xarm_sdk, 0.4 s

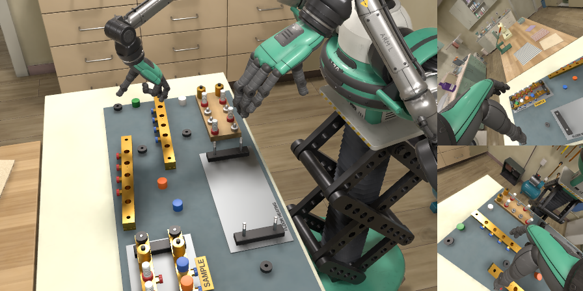R 564 -257 166, 32 -12 -94, -95 -1 -32, 96, tips 15 -12 123, 24 105 124, 6 106 125, -10 40 66, -21 39 60. L 430 272 471, 0 0 -100, -100 0 0, 96, tips 15 12 123, 21 -106 124, 4 -106 125, -13 -107 122, -28 -104 102. Base. Camera 746 889 945, -26 -72 -65, -94 34 0
right.set_servo_cartesian([564.5, -257.4, 165.8, -161.1, -6.4, -91.9])
right.set_gripper_position(850)
right.move_thumb(15.1, -12.2, 123.0)
right.move_index(24.0, 105.4, 124.3)
right.move_middle(6.1, 106.3, 125.3)
right.move_ring(-10.1, 39.8, 66.3)
right.move_little(-21.4, 38.8, 59.6)
left.set_servo_cartesian([430.1, 272.5, 470.9, 179.9, -0.2, -89.9])
left.set_gripper_position(850)
left.move_thumb(15.0, 12.0, 123.1)
left.move_index(21.1, -105.7, 124.2)
left.move_middle(4.0, -106.2, 125.3)
left.move_ring(-12.5, -106.9, 121.5)
left.move_little(-28.1, -104.4, 102.2)
base.move(0.0, 0.0, 0.0)

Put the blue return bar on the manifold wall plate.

right.set_servo_cartesian([520.2, -267.1, 156.5, -177.2, -1.4, -97.6])
right.move_thumb(14.9, -12.0, 123.1)
right.move_index(23.1, 105.6, 124.2)
right.move_middle(5.9, 106.3, 125.3)
right.move_ring(-10.2, 40.0, 66.2)
right.move_little(-21.2, 38.8, 59.5)
left.set_servo_cartesian([430.2, 272.6, 471.4, 180.0, -0.2, -90.0])
base.move(0.1, 0.1, 0.0)
